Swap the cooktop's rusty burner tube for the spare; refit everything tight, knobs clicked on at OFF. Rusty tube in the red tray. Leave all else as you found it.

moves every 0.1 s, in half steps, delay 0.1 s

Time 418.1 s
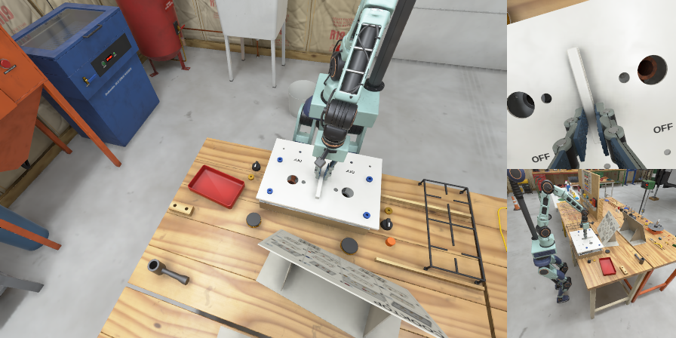C556 R551681365500600500405500530013e578558430

R598490462
R602496463
R602496463
R604494463e538512477
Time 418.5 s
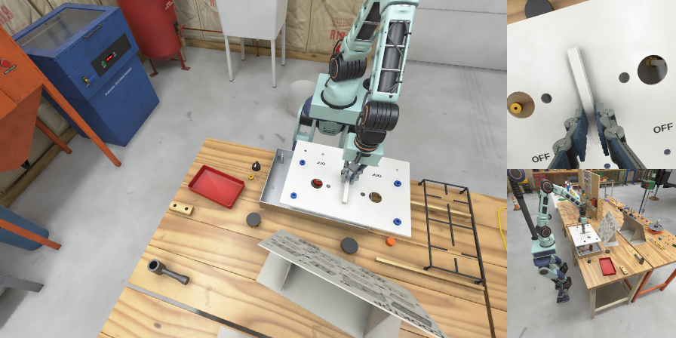C556 R572678357500600501405499530013e584559429

R604494463
R604496463
R600496462
R604496461
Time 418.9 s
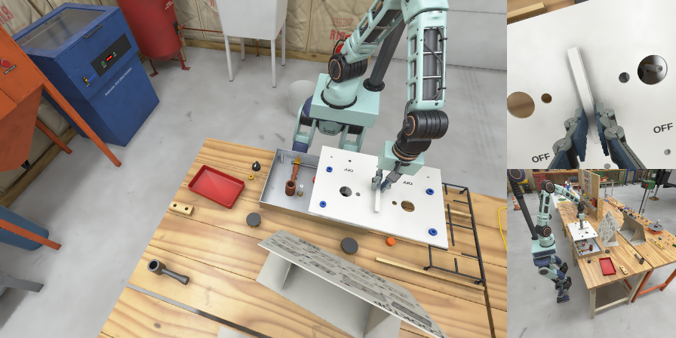C556 R595678348500600501405500530013e592562423

R604496461
R604496463
R602494463
R604494463
